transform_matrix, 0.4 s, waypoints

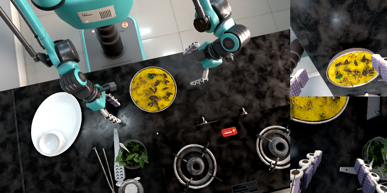R 616 7 970, 39 36 -85, 92 -11 37, 67. L 513 338 1021, -1 -37 -93, 100 -3 0, 116. Camera 738 112 1863, -18 3 -98, 22 98 -1
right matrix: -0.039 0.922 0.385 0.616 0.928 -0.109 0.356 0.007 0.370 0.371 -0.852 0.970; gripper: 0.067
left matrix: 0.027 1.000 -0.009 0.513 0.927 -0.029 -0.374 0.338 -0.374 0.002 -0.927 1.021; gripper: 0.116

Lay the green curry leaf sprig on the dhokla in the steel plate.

right matrix: -0.171 0.749 0.641 0.690 0.935 -0.081 0.344 -0.028 0.310 0.658 -0.686 0.970; gripper: 0.048
left matrix: 0.030 0.999 -0.009 0.512 0.926 -0.032 -0.376 0.339 -0.376 0.003 -0.927 1.021
